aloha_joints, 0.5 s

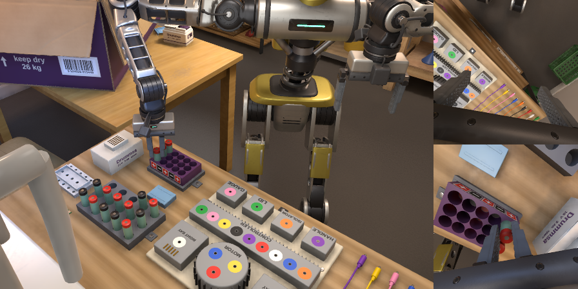R joints 20 96 -48 120 -100 64 19, 292 -412 72, 1 -1 -100, 18 -98 1, 20. L joints 111 33 -89 105 110 -97 74, 392 99 322, 0 0 -100, 0 100 0, 110. Torso joints 420. Base. Camera 1165 -178 797, -79 -5 -62, -8 100 1
[1.938, 0.575, -1.555, 1.835, 1.927, -1.695, 1.287, 1.00, 0.358, 1.668, -0.841, 2.102, -1.753, 1.109, 0.338, 0.18, 0.420, 0.000, 0.000, 0.000]

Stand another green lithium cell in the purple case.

[1.938, 0.575, -1.555, 1.836, 1.927, -1.694, 1.287, 1.00, 0.369, 1.683, -0.827, 2.113, -1.732, 1.126, 0.326, 0.32, 0.421, 0.000, 0.000, 0.000]
